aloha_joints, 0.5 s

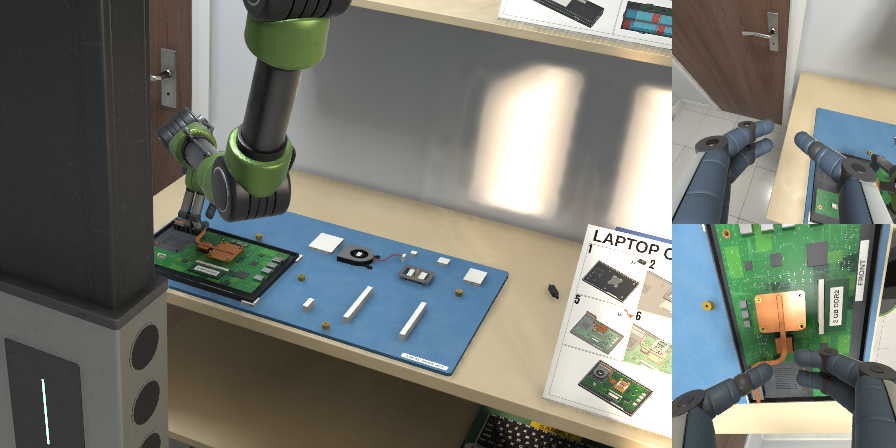R joints -49 14 73 -36 -60 -120, 468 138 930, 5 1 -100, -100 0 -5, 21, tips 0 -19 130, 12 18 131, -12 19 131. L joints 41 -13 130 56 -96 58, 463 368 1153, 71 15 -68, 18 -98 -3, 22, tips 0 20 145, 12 -19 147, -12 -19 146. Torso joints 819. Base. Camera -997 -737 1854, 82 33 -47, 41 -91 7
[0.717, -0.220, 2.260, 0.979, -1.673, 1.015, 0.17, 0.000, 0.020, 0.145, 0.012, -0.019, 0.147, -0.012, -0.019, 0.146, -0.863, 0.245, 1.270, -0.631, -1.056, -2.089, 0.16, 0.000, -0.019, 0.130, 0.012, 0.018, 0.131, -0.012, 0.019, 0.131, 0.819, 0.000, 0.000, 0.000]

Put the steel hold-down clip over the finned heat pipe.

[0.717, -0.221, 2.261, 0.979, -1.673, 1.015, 0.18, 0.000, 0.020, 0.145, 0.012, -0.019, 0.147, -0.012, -0.019, 0.146, -0.863, 0.245, 1.269, -0.631, -1.056, -2.088, 1.00, 0.000, -0.074, 0.146, 0.012, 0.070, 0.148, -0.012, 0.069, 0.148, 0.819, 0.000, 0.000, 0.000]
